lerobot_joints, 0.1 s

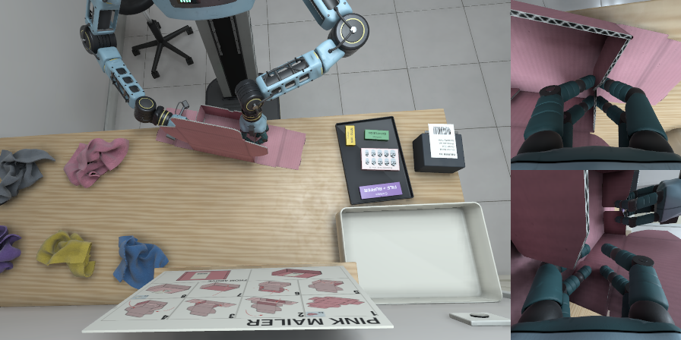R joints 1 40 -32 107 92 -34 -65, 437 -56 847, 38 85 -37, 17 33 93, 14, tips 18 -15 131, 19 15 131, -19 14 131, -19 -15 131. L joints 64 41 -86 109 58 -80 -26, 449 116 849, 18 -2 -98, 11 99 0, 0, tips 17 5 129, 19 -7 126, -19 -7 131, -19 5 129. Torso joints 712. Base. Camera 830 186 1793, -27 -7 -96, 3 100 -9
{"right_j1.pos": 1.2, "right_j2.pos": 40.4, "right_j3.pos": -32.1, "right_j4.pos": 106.5, "right_j5.pos": 92.4, "right_j6.pos": -34.1, "right_j7.pos": -64.6, "right_grip.pos": 13, "right_thumb_x.pos": 18.5, "right_thumb_y.pos": -15.2, "right_thumb_z.pos": 130.8, "right_index_x.pos": 18.6, "right_index_y.pos": 15.1, "right_index_z.pos": 131.0, "right_middle_x.pos": -18.6, "right_middle_y.pos": 13.6, "right_middle_z.pos": 130.6, "right_ring_x.pos": -18.6, "right_ring_y.pos": -14.8, "right_ring_z.pos": 130.8, "left_j1.pos": 64.5, "left_j2.pos": 40.6, "left_j3.pos": -85.6, "left_j4.pos": 109.1, "left_j5.pos": 58.1, "left_j6.pos": -80.0, "left_j7.pos": -26.0, "left_grip.pos": 0, "left_thumb_x.pos": 17.0, "left_thumb_y.pos": 5.2, "left_thumb_z.pos": 128.9, "left_index_x.pos": 18.6, "left_index_y.pos": -6.7, "left_index_z.pos": 125.7, "left_middle_x.pos": -18.6, "left_middle_y.pos": -6.9, "left_middle_z.pos": 130.5, "left_ring_x.pos": -18.6, "left_ring_y.pos": 4.9, "left_ring_z.pos": 129.2, "t1.pos": 711.5, "forward.pos": 0.0, "left.pos": 0.0, "turn_left.pos": 0.0}

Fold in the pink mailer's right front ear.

{"right_j1.pos": -1.8, "right_j2.pos": 43.5, "right_j3.pos": -27.6, "right_j4.pos": 106.5, "right_j5.pos": 100.0, "right_j6.pos": -38.0, "right_j7.pos": -72.3, "right_grip.pos": 13, "right_thumb_x.pos": 18.5, "right_thumb_y.pos": -15.3, "right_thumb_z.pos": 130.8, "right_index_x.pos": 18.6, "right_index_y.pos": 15.0, "right_index_z.pos": 131.1, "right_middle_x.pos": -18.6, "right_middle_y.pos": 15.7, "right_middle_z.pos": 130.6, "right_ring_x.pos": -18.6, "right_ring_y.pos": -15.4, "right_ring_z.pos": 130.7, "left_j1.pos": 63.8, "left_j2.pos": 40.3, "left_j3.pos": -86.0, "left_j4.pos": 108.0, "left_j5.pos": 57.9, "left_j6.pos": -79.4, "left_j7.pos": -26.3, "left_grip.pos": 0, "left_thumb_x.pos": 18.8, "left_thumb_y.pos": -21.6, "left_thumb_z.pos": 110.0, "left_index_x.pos": 18.6, "left_index_y.pos": 25.4, "left_index_z.pos": 100.7, "left_middle_x.pos": -17.6, "left_middle_y.pos": 34.9, "left_middle_z.pos": 91.8, "left_ring_x.pos": -17.6, "left_ring_y.pos": -34.2, "left_ring_z.pos": 95.1, "t1.pos": 710.8, "forward.pos": 0.0, "left.pos": 0.0, "turn_left.pos": 0.0}
